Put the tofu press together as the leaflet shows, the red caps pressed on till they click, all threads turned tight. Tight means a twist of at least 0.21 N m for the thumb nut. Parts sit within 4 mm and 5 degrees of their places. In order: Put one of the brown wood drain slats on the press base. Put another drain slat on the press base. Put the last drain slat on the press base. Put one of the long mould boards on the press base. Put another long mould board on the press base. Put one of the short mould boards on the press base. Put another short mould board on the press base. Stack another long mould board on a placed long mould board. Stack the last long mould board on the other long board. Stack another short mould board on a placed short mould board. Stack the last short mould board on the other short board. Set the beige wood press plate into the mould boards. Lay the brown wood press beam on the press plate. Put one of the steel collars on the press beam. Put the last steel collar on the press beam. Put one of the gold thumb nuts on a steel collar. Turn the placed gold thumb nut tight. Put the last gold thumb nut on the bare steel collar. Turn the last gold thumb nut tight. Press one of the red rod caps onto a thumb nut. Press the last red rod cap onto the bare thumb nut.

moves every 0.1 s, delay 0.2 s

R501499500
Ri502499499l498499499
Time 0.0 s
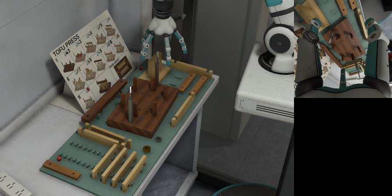C538 R518734632500600500464500407158t500410647i585472647m553573647r447573647l415472647e582603592

Ri510497495l490497495
Ri519494489l481494489
Ri518494489l482494489
Ri516495489l484495489
Ri512496491l488496491
Ri507498494l493498494
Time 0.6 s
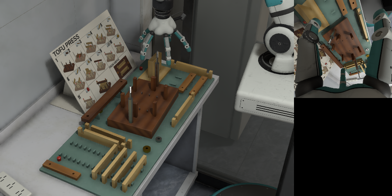C538 R518734632500600500464500407158t500410647i605466636m553573647r447573647l395466636e582603592

Ri504499496l496499496
Rt500496498i502499498m499499500r501499500
Rt500503500i495502504m496495501r504495501
Rt500510503i483505512m488484506r512484506
Rt500532508m488484505r512484505
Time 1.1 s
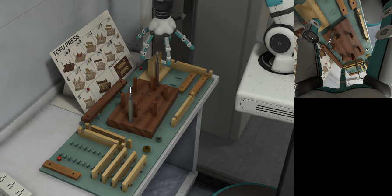C538 R518734632500600500464500407158t500409646i612464630m551571647r449571647l388464629e582603592

Rt500532507i483506511m488483504r512483504
Rt500532504i482506509m488483502r512483502
Rt500525500i482506508m488483501r512483501
Rt500518498i481506507m488483499r512483499
Rt500514497i481506505m488484498r512484498
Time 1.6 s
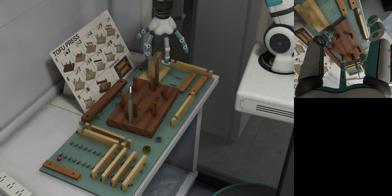C538 R518734632500600500464500407093t500451654i585472647m534547653r466547653l388464629e582603592

Rt500512495i481506504m490486497r510486497
Rt500511494i481506503m492488496r508488496
Rt500507496i481506501m494491496r506491496
Ri481506500m496494497r504494497
Ri481506499
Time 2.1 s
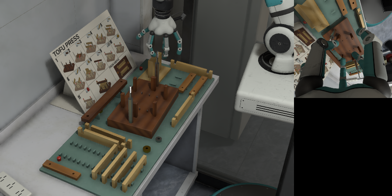C538 R518734632500600500464500407046t500471647i558481653m519526648r481526648l388464629e582603592

Ri481506497
Ri481506496
R502499500i482506495
Ri482506494
Ri483506493
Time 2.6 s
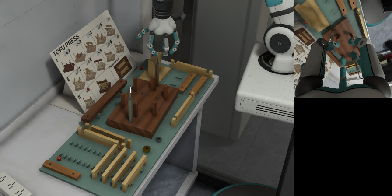C538 R518734632500600500464500407042t500471647i530490649m517523647r483523647l388464629e582603592

Ri483505492
Ri484505491
R501498498i485505490
R501496487i486505489
R500494472500501500500i487505488
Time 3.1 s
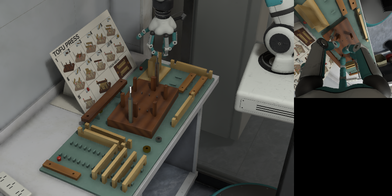C538 R518734632500600500464500407042t500471647i505498637m517523647r483523647l388464629e582603592

R499492457500502500500i487504487
R499490446500503500500i488504486
R499489441500503500500i489503486
R498488440499502500500i490503485
R498488440499502500500i492502486
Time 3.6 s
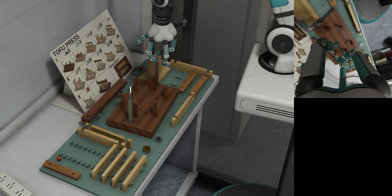C538 R517730608500600501460501408042t500471647i487504618m517523647r483523647l388464629e588599581

R498489440499503500500i495502488
R498489440499503500500i498501491
R498489442499503500500i500500493
R499489448i500500494
R499491455499502501500i500500494
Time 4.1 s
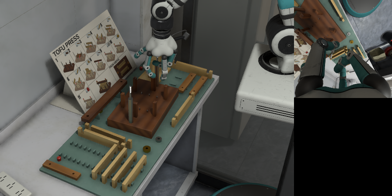C538 R515724575500600501456501410042t500471647i479507601m517523647r483523647l388464629e594597572

R499493465i501500494
R500494475498501500500
R500496488
hold
hold
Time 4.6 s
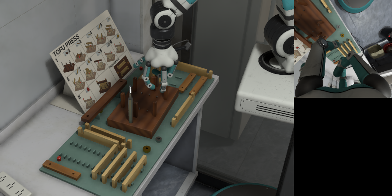C538 R514720557500600500454500411042t500471647i480507593m517523647r483523647l388464629e595597569

R501500501500500500500
hold
R501499500
Rl502500501
Rl514504510
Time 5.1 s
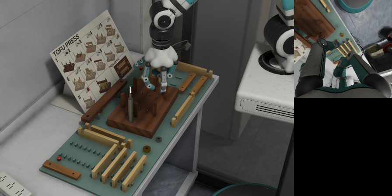C538 R514721557500600500454500411042t500471647i480507593m517523647r483523647l388464629e595597569

Rl517505512
Rl517506511
Rl518506510
Rl518506508
Rl519506507
Rl519506506
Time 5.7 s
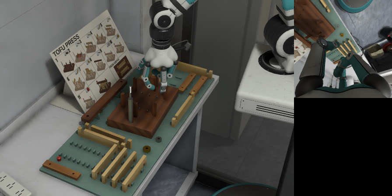C538 R514721557500600500454500411042t500471647i480507593m517523647r483523647l410471643e595597569

Rl519506504
Rl519506503
Rl519506502
Rl519506500
Rl519506499
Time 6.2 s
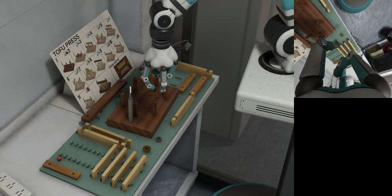C538 R514721557500600500454500411041t500471647i480507593m517523647r483523647l438480651e595597569

Rl519506498 B500501500
Rl518506496 B502510500
Rl518506495 B504525500
Rl518506494 B507539500
Rl517506493 B508548500
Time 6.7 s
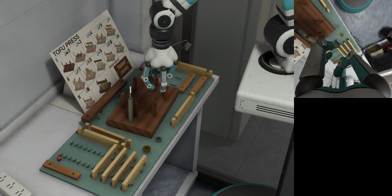C538 R513720556500600500454500411041t500471647i480507593m517523647r483523647l465489649e592597564

Rl516506492 B509551500
Rl515505492 B508547500
Rl514504492 B506536500
Rl512504493 B503522500
Rl511504493
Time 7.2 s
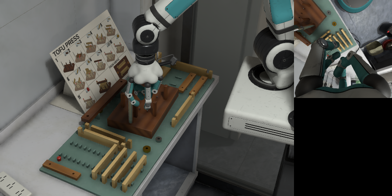C538 R499721532500600500454501411041t500472647i480507593m517523647r483523647l490497638e579597543

Rl511504493
Rl510503493
Rl510503493
Rl509503493
hold
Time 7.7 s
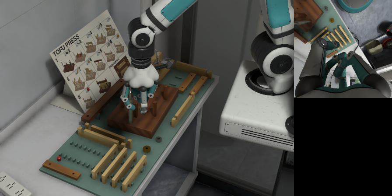C538 R498720530500600500454500411041t500472647i480507593m517523647r483523647l506502628e579597541

hold
hold
R501501501l501500499
R501506500e499507500
R501515500e500516500
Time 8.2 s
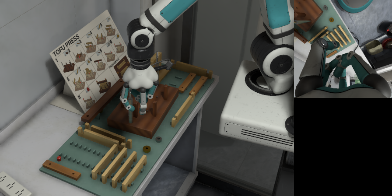C538 R498721530500600500454500411041t500472647i480507593m517523647r483523647l512504623e578597541

R501521501e499521500
R501524501e498521500
R501523501e498521500
R502519501e500521500
R502511501e504518500
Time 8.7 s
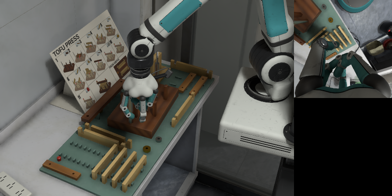C538 R498731530500600500454500411041t500472647i480507593m517523647r483523647l512504623e577607541

hold
R501499500
hold
hold
R501500501
